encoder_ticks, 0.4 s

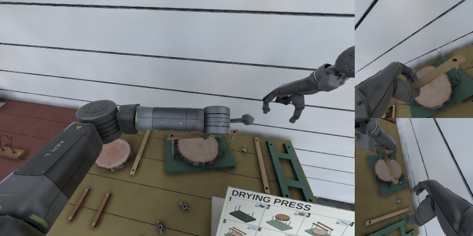R joints 101 80 -88 108 98 -76 -6, 399 -371 337, -17 -12 -98, 80 56 -21, 66, tips 15 6 124, 24 87 125, 6 87 125, -10 40 66, -21 39 60. L joints 77 -2 -88 97 40 -99 97, 412 -127 222, 0 -1 -100, -100 -4 0, 18, tips 15 -30 124, 23 -63 125, 6 -63 125, -9 -41 57, -20 -38 54. Torso joints 393. Base. Camera 71 -7 684, 68 -2 -73, -4 -100 0
3198,2955,1044,3276,3168,1178,1979,66,15,6,124,24,87,125,6,87,125,-10,40,66,-21,39,60,2925,2024,1046,3147,2505,926,3149,18,15,-30,124,23,-63,125,6,-63,125,-9,-41,57,-20,-38,54,393,0,0,2048

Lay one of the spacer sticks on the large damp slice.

3198,2955,1044,3276,3168,1179,1979,66,15,7,124,24,87,125,6,88,125,-10,40,67,-21,39,59,2918,2019,1040,3141,2499,925,3155,3,16,-38,122,23,-58,124,6,-59,123,-10,-41,57,-19,-38,55,393,0,0,2048
